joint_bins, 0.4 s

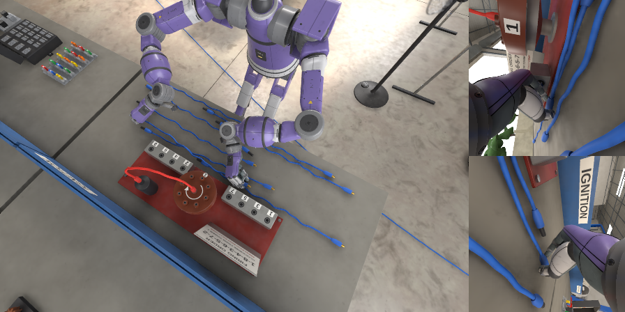R joints 85 56 -83 104 13 -86 45, 536 -369 14, -2 -70 -71, 100 -2 0, 12, tips 15 28 125, 15 66 126, 7 44 74, -10 40 66. L joints 94 32 -99 99 12 -103 63, 553 219 16, 7 73 -68, -99 -5 -15, 12, tips 15 -28 125, 15 -65 126, 6 -43 74, -10 -40 66. Torso joints 437. Base. Camera 770 321 871, -32 -21 -92, -52 85 -1

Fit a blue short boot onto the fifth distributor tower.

128 128 128 128 128 128 128 31 128 128 128 128 128 128 128 128 128 128 128 128 125 124 134 126 133 116 133 31 128 128 128 128 128 128 128 128 128 128 128 128 128 128 128 128
